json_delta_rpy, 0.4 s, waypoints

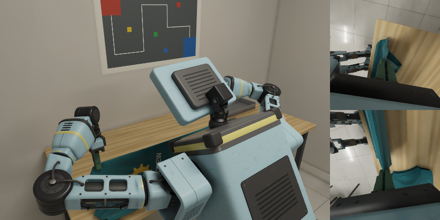R 391 -256 221, -15 -1 -99, 99 0 -15, 4. L 398 378 221, -16 0 -99, 99 0 -16, 4. Base. Camera -395 596 779, 76 -52 -39, -57 -82 -2

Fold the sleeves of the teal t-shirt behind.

{"right": {"position": {"x": -28.6, "y": 0.0, "z": 24.3}, "rotation": {"roll": 0.0, "pitch": 0.8, "yaw": 0.0}, "grip": 0.02}, "left": {"position": {"x": -28.3, "y": -0.2, "z": 24.6}, "rotation": {"roll": -0.1, "pitch": 1.0, "yaw": -0.1}, "grip": 0.01}}
